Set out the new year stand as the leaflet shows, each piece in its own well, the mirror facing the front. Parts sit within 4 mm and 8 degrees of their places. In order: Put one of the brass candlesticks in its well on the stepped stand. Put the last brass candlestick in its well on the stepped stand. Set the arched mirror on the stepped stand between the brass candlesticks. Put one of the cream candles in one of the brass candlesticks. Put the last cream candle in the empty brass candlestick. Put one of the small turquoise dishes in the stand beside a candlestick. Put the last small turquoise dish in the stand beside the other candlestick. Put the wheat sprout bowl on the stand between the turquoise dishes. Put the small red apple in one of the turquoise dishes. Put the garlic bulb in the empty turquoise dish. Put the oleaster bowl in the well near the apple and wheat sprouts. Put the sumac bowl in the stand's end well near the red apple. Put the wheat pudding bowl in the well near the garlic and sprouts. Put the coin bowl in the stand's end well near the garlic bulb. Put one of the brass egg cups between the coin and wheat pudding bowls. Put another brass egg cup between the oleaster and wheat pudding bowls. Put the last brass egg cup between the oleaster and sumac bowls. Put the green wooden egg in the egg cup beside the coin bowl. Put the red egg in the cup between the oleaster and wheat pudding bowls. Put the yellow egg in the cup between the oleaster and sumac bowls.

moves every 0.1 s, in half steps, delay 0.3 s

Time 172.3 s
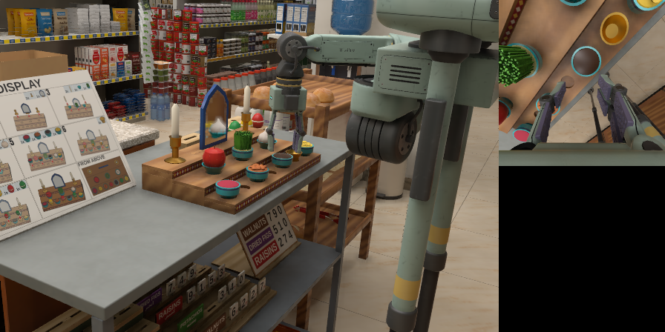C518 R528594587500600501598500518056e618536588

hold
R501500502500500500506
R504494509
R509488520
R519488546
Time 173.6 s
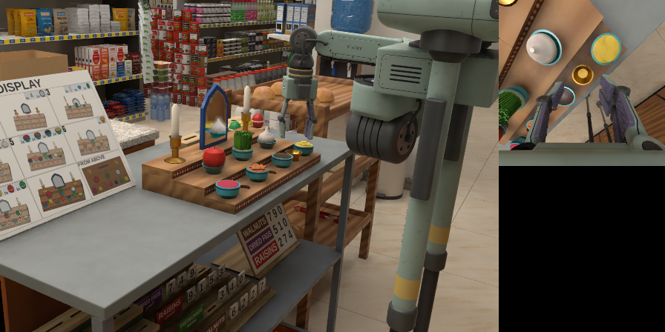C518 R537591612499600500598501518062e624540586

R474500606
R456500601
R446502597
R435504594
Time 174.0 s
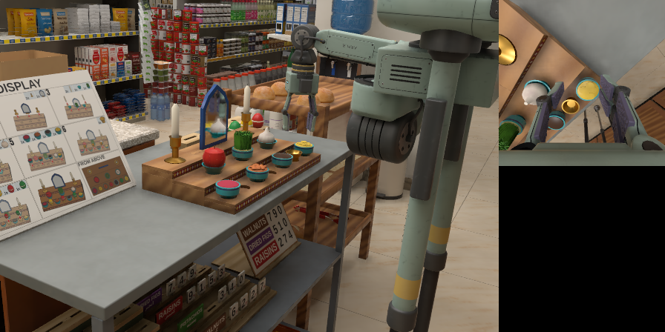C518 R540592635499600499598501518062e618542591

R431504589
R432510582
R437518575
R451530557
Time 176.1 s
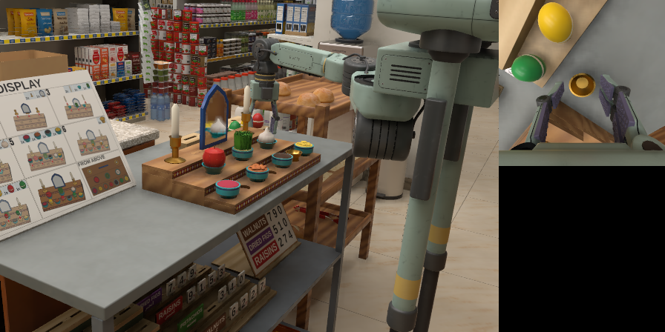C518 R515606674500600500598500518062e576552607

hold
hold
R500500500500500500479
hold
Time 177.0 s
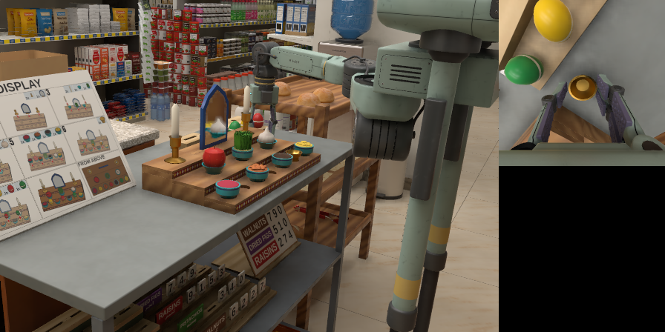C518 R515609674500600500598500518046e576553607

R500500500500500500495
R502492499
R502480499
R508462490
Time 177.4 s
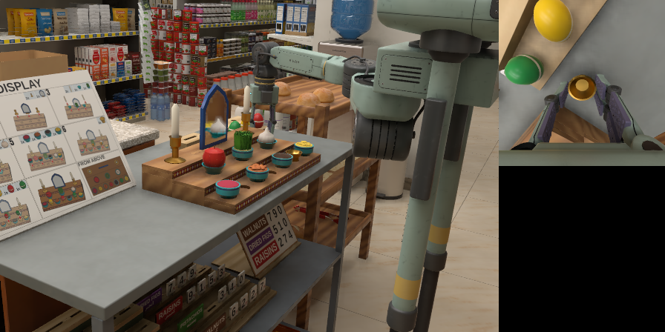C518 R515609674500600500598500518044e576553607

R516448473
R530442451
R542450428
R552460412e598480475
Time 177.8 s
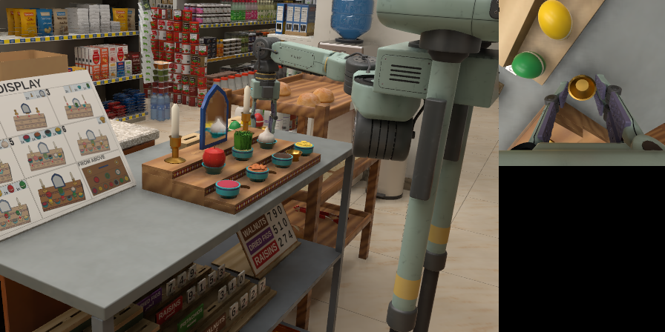C518 R517603672500600500598500518044e577551606

R558472405e600486468
R557480399
R550486393
R538486390
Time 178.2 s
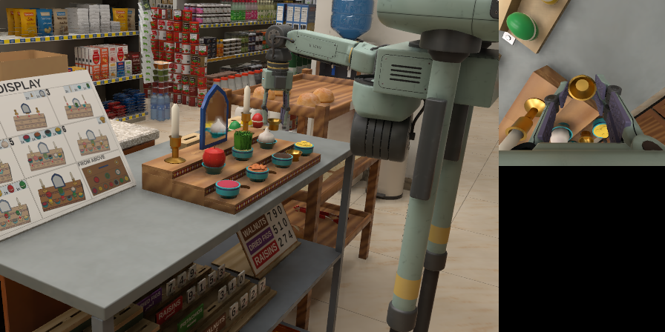C518 R526593657500600501598500518044e594545602

R525486387
R510484388
R496486385
R479486387
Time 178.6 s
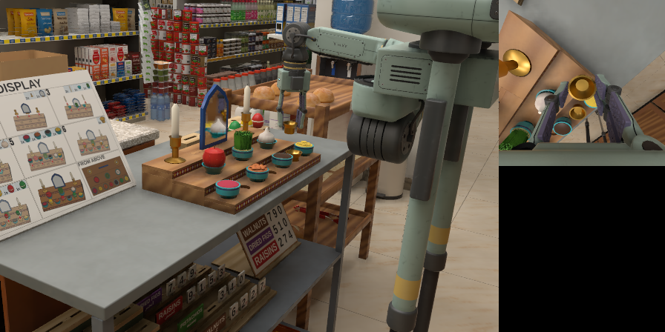C518 R535590634500600501598500518044e613542593

R467486390497500499500
R457490392
R452496395e468480512
R450506400e462484517
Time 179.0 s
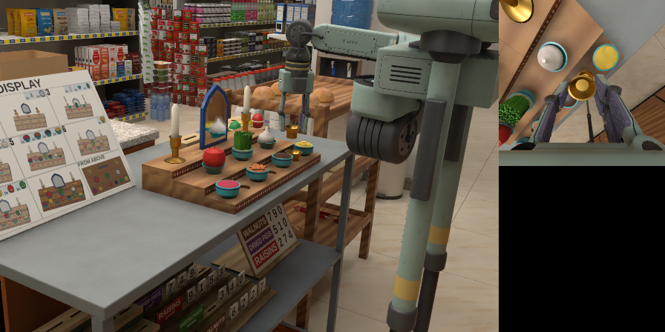C518 R533587610500600501598500518044e621537587

R455520411e460496523
R467536432e464528532
R478548457e473544532
R488548479e486538522
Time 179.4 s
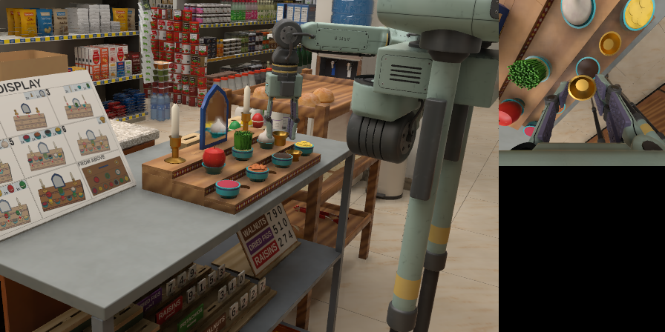C518 R524588589501600501598499518044e615532589

R496538491e493520510
R498524496
R500514500
R500508500
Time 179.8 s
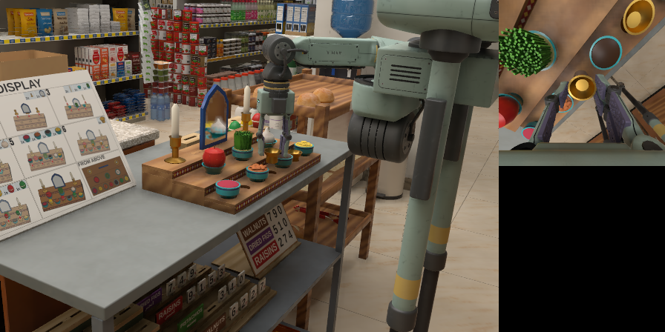C518 R520597581500600500598500518044e609538595

hold
hold
hold
R498510501
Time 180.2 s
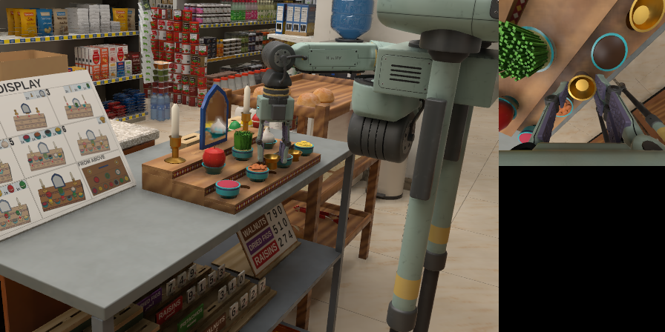C518 R520600581500600500598500518044e609540595

R496520502
R496522502
R498516501
R500510500
R500506500
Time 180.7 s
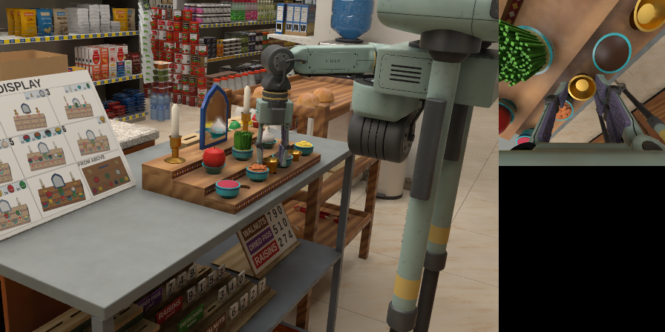C518 R519603581500600500598500518044e609541596

hold
hold
hold
R500500500500500500511
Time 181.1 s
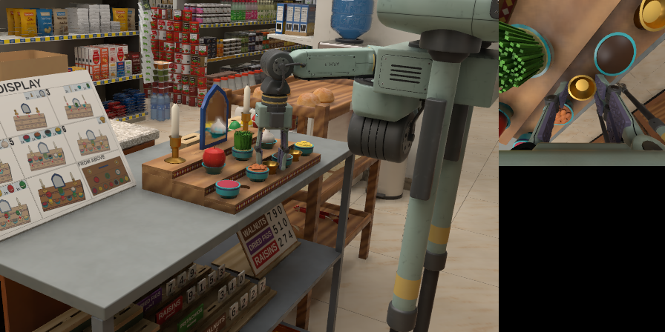C518 R519605581500600500598500518044e608542596

hold
hold
hold
R500494500
R500482500
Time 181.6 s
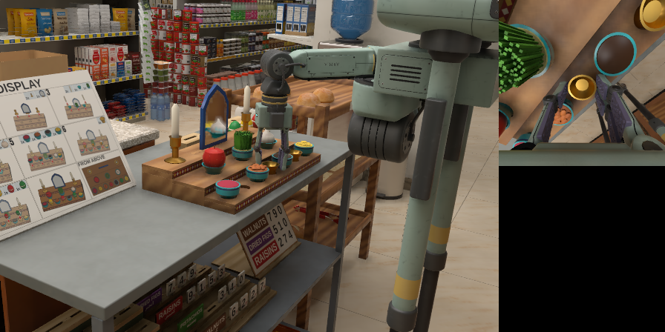C518 R519605581500600500598500518051e608542596

R500460500
R496436502
R489416501
R483400501
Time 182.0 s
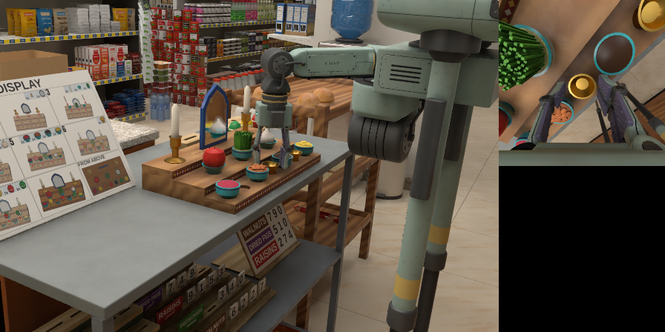C518 R519603581500600500598500518056e609541596

R474398501
R461400502e447472509
R446406503499500498500e424486522
R434418504e415478517
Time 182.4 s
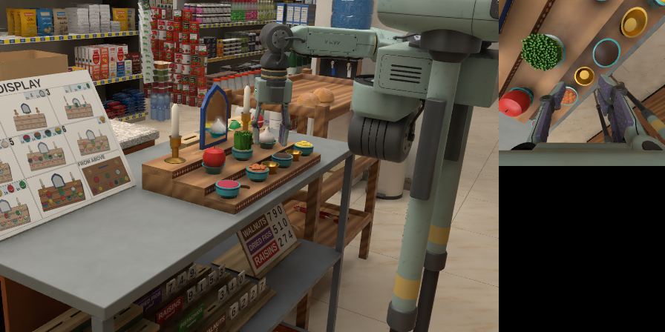C518 R517586581500600500598500518055e607533594

R418428504
R408442505
R400456506
R395472506
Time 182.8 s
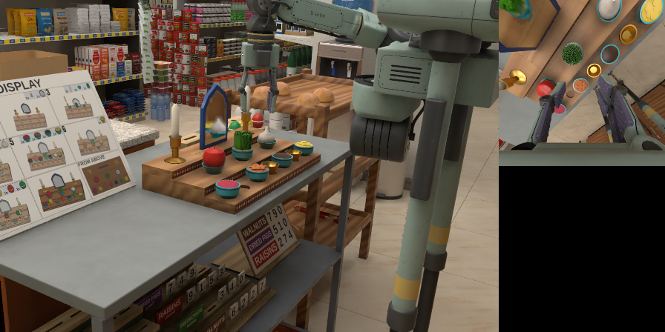C518 R507566582500600500598500518055e593528596

R391484506
R389496507
R387504508
R391510508
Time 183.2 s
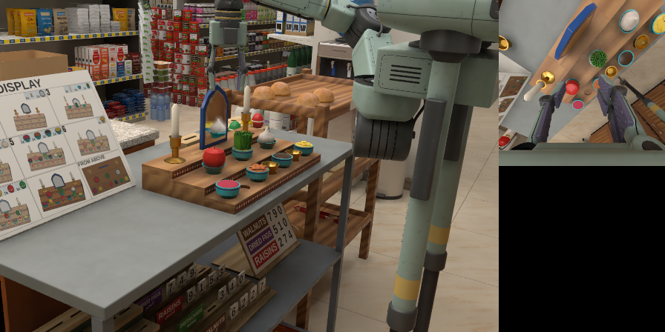C518 R487556583501600499598499518055e572520595

R391516508
R391524508
R391532506
R393542507
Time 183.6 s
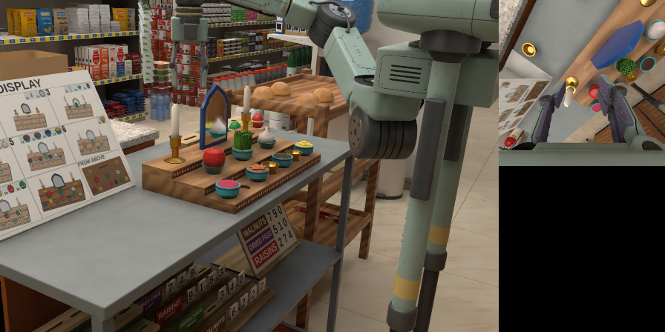C518 R463556584501600499598499518055e549520592

R400550506
R404562507
R415574506
R428586506
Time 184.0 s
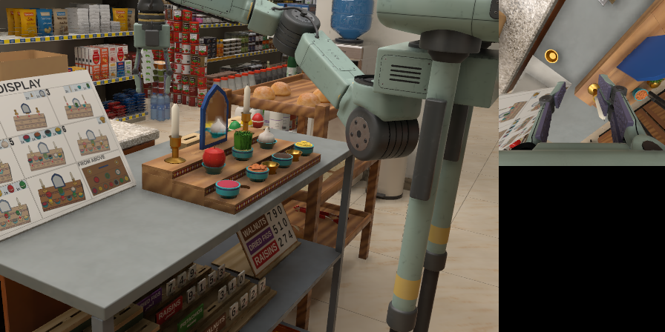C518 R441562586502600499598499518055e527525585

R441594505
R456602505
R473598504
R486584502
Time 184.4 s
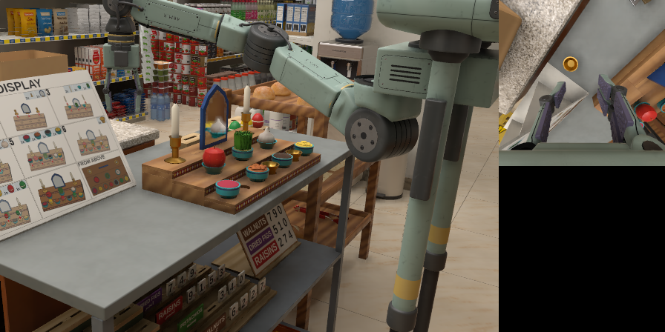C518 R423576587501600499598499518055e510535577

R494562501
R498544501
R498526501
R500514500
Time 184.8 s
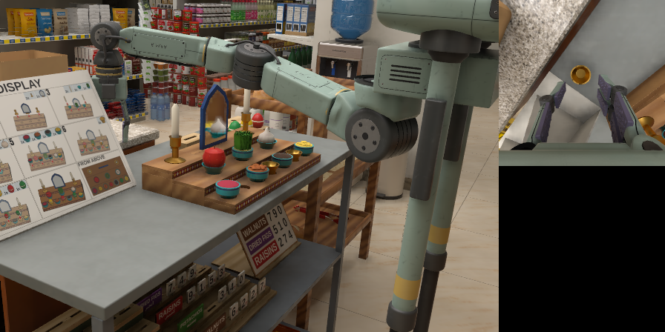C518 R417595587501600500598499518055e505545576

R500508500
hold
hold
hold
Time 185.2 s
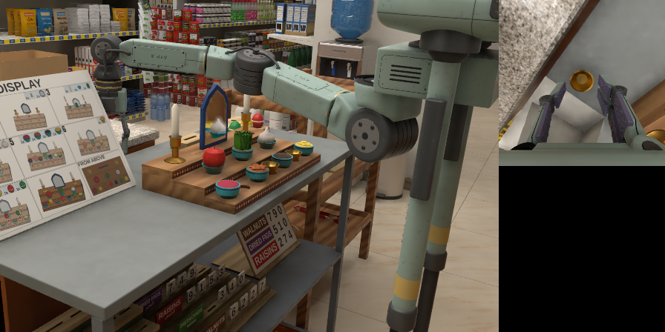C518 R416602587501600500598499518055e506548577

R500512500500500500506
R499522503
R499526503
R500522500
R500518500
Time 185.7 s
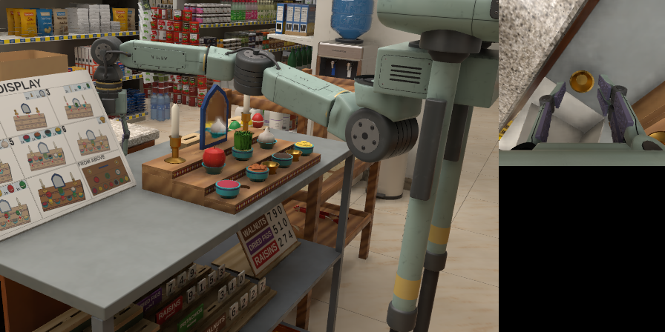C518 R417603587500600500598500518056e506548577

R501512502
R500506500
hold
hold
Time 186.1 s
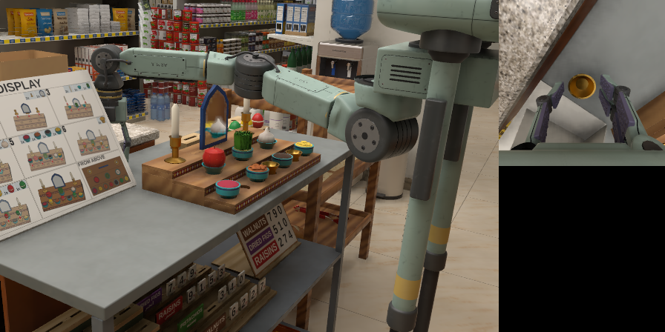C518 R416608587501600500598499518061e506550578

hold
R500500500500500500479
hold
hold
hold
